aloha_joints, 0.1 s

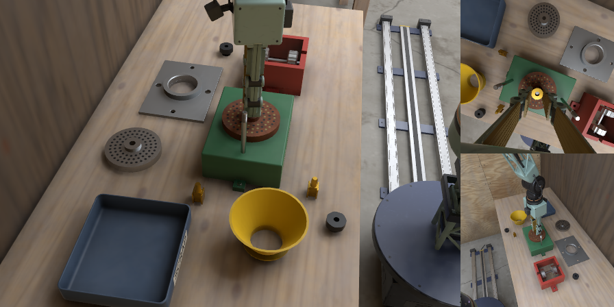R joints -24 36 117 0 27 -169, 640 276 950, 0 0 -100, 23 -97 0, 30. Torso joints 164. Camera 543 1009 1555, 13 -69 -72, -98 -19 1
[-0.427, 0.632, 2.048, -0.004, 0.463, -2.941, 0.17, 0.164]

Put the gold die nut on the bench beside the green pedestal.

[-0.427, 0.625, 2.047, -0.004, 0.471, -2.937, 0.00, 0.164]
